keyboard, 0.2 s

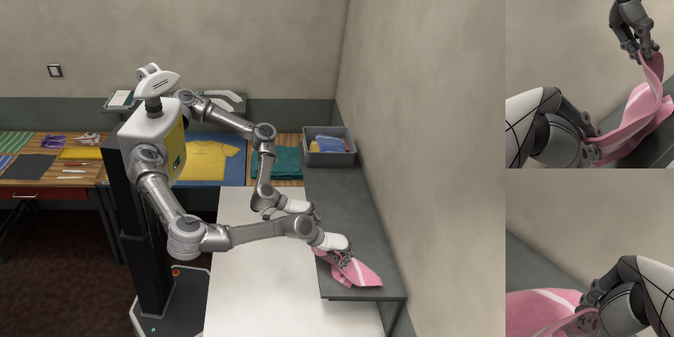R 294 1036 857, 23 97 0, 97 -23 0, 0, tips 18 46 133, 28 57 136, 6 59 136, -11 51 132. L 233 1083 1044, 51 85 -12, -83 52 20, 0, tips 18 -47 133, 31 -56 136, 7 -56 136, -11 -51 131. Base. Camera 1485, 0 61 80, 100 0 0

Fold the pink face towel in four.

R> a10 r7 w13 l1 L> a3 r13 w19 j1
